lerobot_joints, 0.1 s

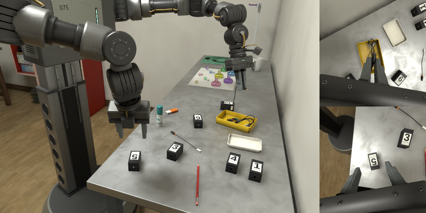R joints 95 22 -111 83 -62 25 26, 544 -138 132, -21 27 -94, 79 61 0, 60. L joints 96 41 -105 74 -61 3 102, 678 357 173, 32 -13 -94, -39 -92 -1, 9. Torso joints 767. Base. Camera 997 -559 512, -58 70 -43, 77 64 0
{"right_j1.pos": 95.2, "right_j2.pos": 21.9, "right_j3.pos": -111.3, "right_j4.pos": 82.8, "right_j5.pos": -62.5, "right_j6.pos": 25.4, "right_j7.pos": 26.1, "right_grip.pos": 54, "left_j1.pos": 96.0, "left_j2.pos": 41.0, "left_j3.pos": -105.2, "left_j4.pos": 74.3, "left_j5.pos": -60.9, "left_j6.pos": 3.0, "left_j7.pos": 102.2, "left_grip.pos": 8, "t1.pos": 766.6, "forward.pos": 0.0, "left.pos": 0.0, "turn_left.pos": 0.0}

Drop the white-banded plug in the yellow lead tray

{"right_j1.pos": 95.2, "right_j2.pos": 21.9, "right_j3.pos": -111.3, "right_j4.pos": 82.7, "right_j5.pos": -62.5, "right_j6.pos": 25.5, "right_j7.pos": 26.1, "right_grip.pos": 54, "left_j1.pos": 94.9, "left_j2.pos": 41.1, "left_j3.pos": -106.5, "left_j4.pos": 74.2, "left_j5.pos": -58.3, "left_j6.pos": 3.5, "left_j7.pos": 102.3, "left_grip.pos": 0, "t1.pos": 766.2, "forward.pos": 0.0, "left.pos": 0.0, "turn_left.pos": 0.0}
